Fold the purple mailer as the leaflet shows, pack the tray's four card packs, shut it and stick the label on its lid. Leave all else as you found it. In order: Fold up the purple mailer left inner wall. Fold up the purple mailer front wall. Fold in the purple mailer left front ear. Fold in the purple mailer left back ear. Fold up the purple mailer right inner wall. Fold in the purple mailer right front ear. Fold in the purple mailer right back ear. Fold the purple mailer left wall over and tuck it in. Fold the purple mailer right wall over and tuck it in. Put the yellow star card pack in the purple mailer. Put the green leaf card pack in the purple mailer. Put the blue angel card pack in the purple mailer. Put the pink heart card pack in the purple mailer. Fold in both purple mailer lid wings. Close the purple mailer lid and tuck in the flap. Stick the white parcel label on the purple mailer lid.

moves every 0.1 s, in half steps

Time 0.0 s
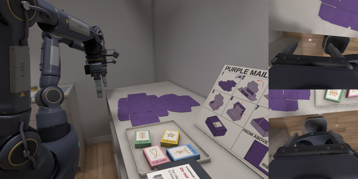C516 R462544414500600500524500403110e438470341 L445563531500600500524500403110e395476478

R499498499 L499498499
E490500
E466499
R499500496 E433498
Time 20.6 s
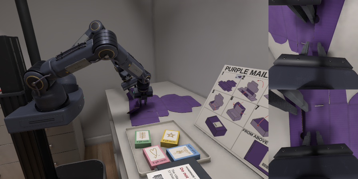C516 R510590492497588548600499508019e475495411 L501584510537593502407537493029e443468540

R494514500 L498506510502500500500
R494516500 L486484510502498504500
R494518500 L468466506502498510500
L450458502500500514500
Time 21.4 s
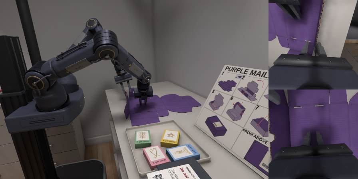C516 R510590492496588548600500508019e475495410 L485574510518598502402518488030e435461549

L462460508492454512500
L462484516488438514500
L464502520488430514500e486494514
L466508522488428514500
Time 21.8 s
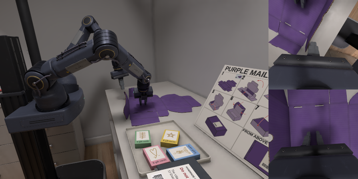C516 R510590492497588548600500508019e475495410 L477569513508600499415507447000e429457552

L472514522488432514500
L476518526488430514500
L482522526488432514500
L488522526488432512500
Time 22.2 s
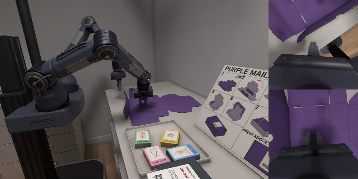C516 R510590492497588548600500508019e475495410 L472573518500600493453493412000e428458554

L490524526488430514500
L492522524490434512500
L496518518492448510500
L496512512494466506500
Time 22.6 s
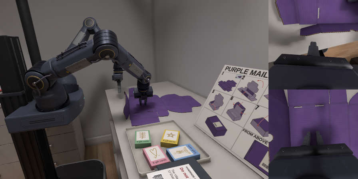C516 R510590492497588548600500508019e475495410 L471577523496599484500484401000e429460557

L498506506498484504500
hold
L498500500500500500500
hold
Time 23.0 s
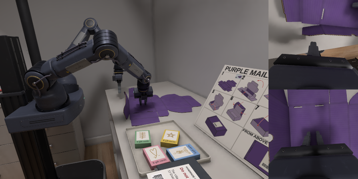C516 R510590492497588548600500508019e475495410 L470578524496598483507483402000e429460558

hold
L520526510500502500500
L540548518500504500500
L552532524500504500500
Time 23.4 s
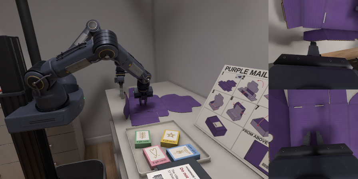C516 R510590492497588548600500508019e475495410 L475584526495598483506483402000e434465558

L556504522
L556492510
L556490492
L556490472
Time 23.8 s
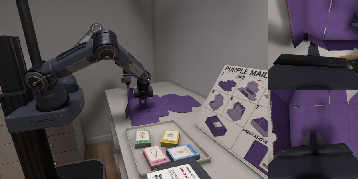C516 R510590492497588547600500508019e475495410 L487584528495598483505483402000e439470558

L550492456
L540494444
L526498440
L508506438
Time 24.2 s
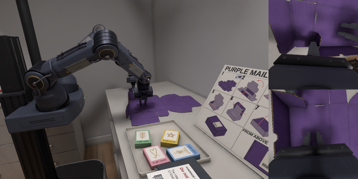C516 R510590492497588547600500508019e475495410 L496583517495598483505483402000e445473551

L492510440
L474512448
L468508466e498494492
L494480508
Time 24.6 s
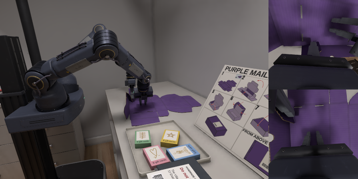C516 R510590492497588548600500508019e475495410 L493585507495598483505483402000e446473546

L526446548
L526424562
L522420554500500500540
L550452538504500498540
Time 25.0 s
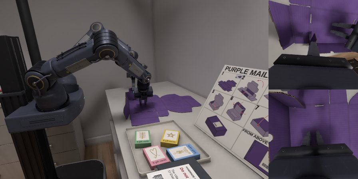C516 R510590492497588548600500508019e475495410 L497571517496598483505483402000e440468552

L590486528508500498540
L604508524510500498540
L606514526510500496540
L600528526510500494540
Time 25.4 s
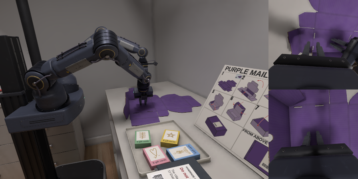C516 R510590492496588548600500508019e475495410 L518570523498599489505489401029e450479547

L586544524510500496540
L548548516508500496540
L518544508506498496540
L502524502502498496528
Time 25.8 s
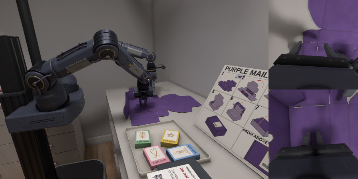C516 R510590492496588548600500508019e475495410 L530579526500600494505494400087e458492542

hold
hold
hold
L500526500
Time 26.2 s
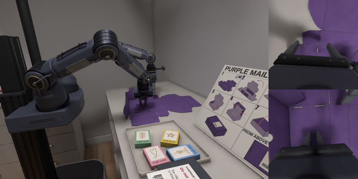C516 R510590492497588548600500508019e475495410 L530581526501600495505494400100e458492542

L504550500
L502550500
L502532500
L498520498
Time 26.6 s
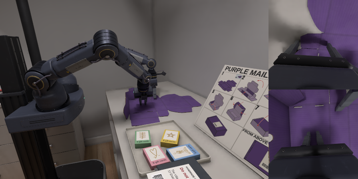C516 R510590492496588548600500508019e475495410 L531590526501600495506495400100e460498541

L498516496
L500508492
L500504488500502500500
L500504484
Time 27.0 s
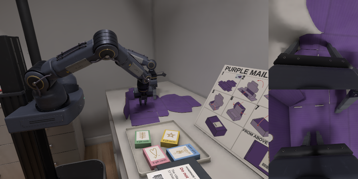C516 R510590492497588547600500508019e475495410 L531592525500600496505496400101e460499540

L500504482
hold
L500500486496500500500
L500490486
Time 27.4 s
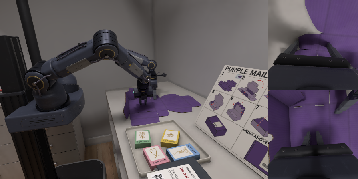C516 R510590492497588547600500508019e475495410 L531592525500600497505497400102e461500539

L498478486
L498468484
L498466480
L500464476
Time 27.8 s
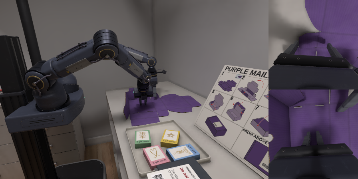C516 R510590492497588547600500508019e475495410 L531585524500600497505497400102e460496539

L500466476
L498490496490500500500
L496518520484500498500
L498534526482500498500
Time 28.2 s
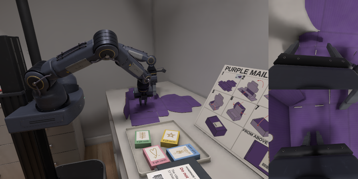C516 R510590492497588548600500508019e475495410 L531585525501599490505490401100e459495542

L498534518486500498500
L498522504492500500500
L498510496496500500500
L500502490
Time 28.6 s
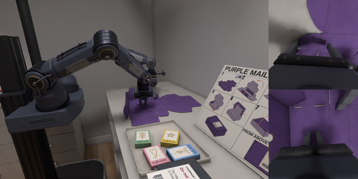C516 R510590492497588548600500508019e475495410 L531590526501599484505484401100e459499546

L500494484494500500490
L500472488486500500500
L500450492478500498500
L500440482480500498500
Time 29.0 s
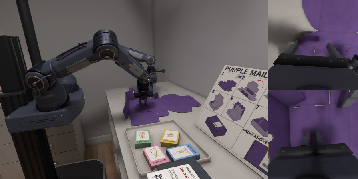C516 R510590492497588547600500508019e475495410 L531583524502596474505474404095e458498549

L498444470488500500500
L500462462500502500470
L500484466510500500460
L500494464504500500469
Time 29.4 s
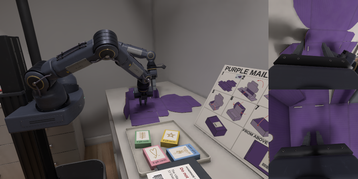C516 R510590492497588548600500508019e475495410 L531576517502597474505474404062e457493546

L500500458492500500473
L502510460482500500500
L502518460478500498500
L500530468482500498500
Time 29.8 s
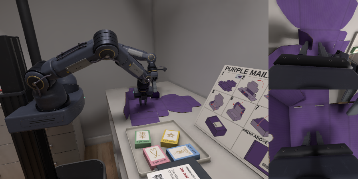C516 R510590492497588548600500508019e475495410 L532579507502593463505463407035e459496545

L500534472486500498500e510538512
L500536478490500500500
R494516500 L500528486498500500500
R494504500 L498494500506500500500
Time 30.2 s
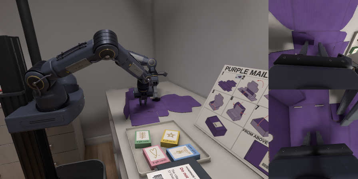C516 R510590492496588547600500508019e475495410 L532585503502591459505459409035e460503546

R494486500 L498458518512500500500
R494456500 L496438536522500500500
R496428496498504500540 L492438548532500502500
R494428472494524504540 L492446562534500502500
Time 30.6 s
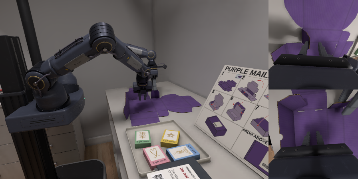C516 R509580491497589546600501505022e472488410 L531573512501597476505476403035e458493543

R492444448490544512540 L492454566526504500540
R492452436488554514540 L476448542512522490540
R494458434486554514540 L458442504498542482540
R496466426486554514540 L442462466490550480540
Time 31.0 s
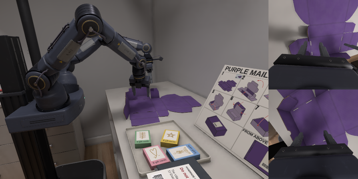C516 R508570477505593537593509465080e462472408 L525562518506598481483482403049e451481547

R498478420486556516527 L434492440488552480540
R500490416486556516500 L436508422488554478540
R502496416486554514500 L444510416488554478539
R504500416486554514500 L458510408486554480500
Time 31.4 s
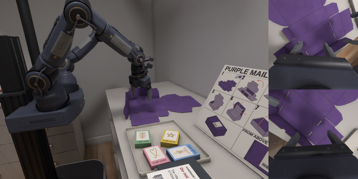C516 R508568458507597525569513429100e454464407 L513564500512594469443480420075e444473553

R504502416486556514500 L472508402486552480500
R502506418486554514500 L484506400488550480500
R502514422486554514500 L486506400488552480500
R500536440486556514500 L488512398488554478500
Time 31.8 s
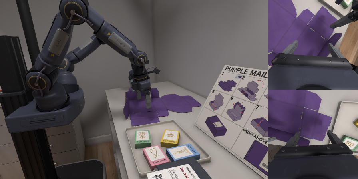C516 R509571441504599513532511406100e452461408 L509566478510589456414485451109e448478551

R498556466488550514500 L490520406488550478500
R498552484490540510500 L492542418486550480500
R496536494492526506500 L496560434488550480500
R496518500496512502500 L498554456490538484500
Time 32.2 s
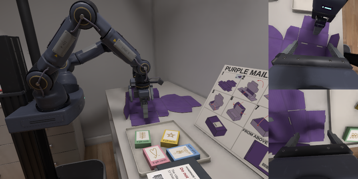C516 R509581438500600506506506400100e458465413 L508576461504583445401497487109e457492547

L498536474494524488500
L498518490496512494500
R498498500500500500500
L498500502
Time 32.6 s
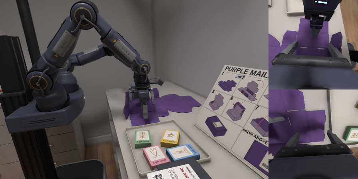C516 R509581438500600506505506400100e458465414 L508579459503582443400500495109e459499547

hold
hold
hold
R498526496 L498534496e508530498
R498550492 L498566492
